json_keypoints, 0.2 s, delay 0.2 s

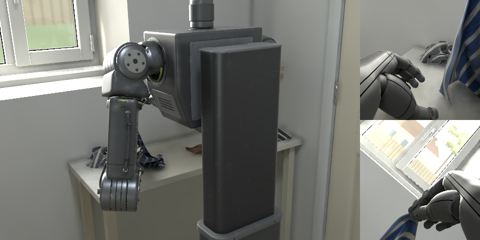R 471 54 1091, 73 16 -67, 65 14 74, 0, tips 13 38 105, 19 43 106, 3 42 106, -11 38 102, -23 39 91. L 437 96 841, 57 -55 -62, -78 -60 -18, 42, tips 13 -12 105, 18 -66 105, 3 -67 106, -11 -67 102, -24 -69 92. Base. Camera -795 597 1420, 82 -50 -29, -53 -85 -3
{"right": {"points": [384.2, 35.1, 1171.7, 464.9, 52.7, 1084.0, 477.9, 55.6, 1098.9], "thumb": [12.8, 38.4, 104.9], "index": [19.1, 43.1, 105.8], "middle": [3.4, 41.8, 105.5], "ring": [-10.6, 37.8, 102.4], "little": [-23.4, 39.4, 91.3]}, "left": {"points": [368.8, 161.4, 915.3, 413.1, 77.2, 835.9, 460.8, 114.5, 847.0], "thumb": [12.7, -12.4, 104.8], "index": [17.7, -66.5, 105.2], "middle": [3.1, -66.6, 105.7], "ring": [-11.0, -67.2, 102.2], "little": [-23.6, -68.6, 92.0]}, "base": [0.0, 0.0, 0.000]}

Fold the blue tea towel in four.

{"right": {"points": [384.0, 35.0, 1171.7, 464.8, 52.6, 1084.1, 477.8, 55.5, 1099.0], "thumb": [15.4, 63.6, 93.9], "index": [16.3, 29.5, 100.0], "middle": [3.8, 36.4, 102.4], "ring": [-10.6, 37.7, 102.4], "little": [-23.4, 39.3, 91.3]}, "left": {"points": [368.8, 161.5, 915.3, 413.0, 77.2, 836.0, 461.0, 114.6, 847.0], "thumb": [12.8, -12.1, 104.7], "index": [17.7, -66.2, 105.2], "middle": [3.1, -66.7, 105.7], "ring": [-11.0, -67.4, 102.3], "little": [-23.5, -68.8, 92.0]}}
